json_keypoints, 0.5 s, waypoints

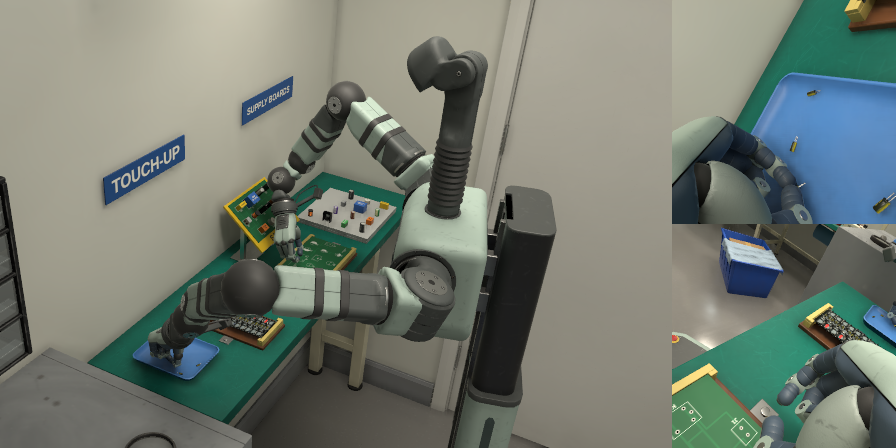R 374 -265 59, -40 1 -92, 5 100 -1, 4, tips 14 27 91, 15 51 91, 5 36 62, -8 34 55. L 558 126 7, -1 0 -100, -83 55 1, 0, tips 15 -32 90, 16 -44 92, 6 -36 57, -8 -34 52. Base. Camera 89 1257 1049, 11 -86 -49, -98 -18 8
{"right": {"points": [422.0, -266.4, 169.0, 373.1, -277.1, 59.3, 374.3, -252.8, 59.1], "thumb": [14.2, 26.8, 90.7], "index": [15.3, 51.2, 91.3], "middle": [5.3, 36.3, 62.3], "ring": [-8.2, 33.6, 55.2]}, "left": {"points": [559.6, 126.7, 127.0, 550.1, 131.9, 7.1, 566.8, 120.9, 6.9], "thumb": [14.7, -31.8, 90.1], "index": [15.8, -44.0, 92.1], "middle": [5.8, -36.3, 57.2], "ring": [-8.4, -33.8, 51.5]}, "base": [0.0, 0.0, 0.000]}

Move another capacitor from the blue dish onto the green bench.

{"right": {"points": [421.9, -266.4, 169.1, 373.0, -276.7, 59.4, 374.2, -253.1, 59.2], "thumb": [14.6, 27.5, 90.7], "index": [15.2, 51.3, 92.2], "middle": [5.2, 36.4, 61.6], "ring": [-8.2, 33.6, 55.3]}, "left": {"points": [559.5, 126.5, 135.3, 550.1, 131.8, 15.4, 566.8, 120.8, 15.3], "thumb": [14.8, -34.7, 89.1], "index": [15.9, -41.4, 90.8], "middle": [5.7, -36.3, 57.9], "ring": [-8.4, -34.8, 50.6]}, "base": [0.0, 1.0, 0.000]}
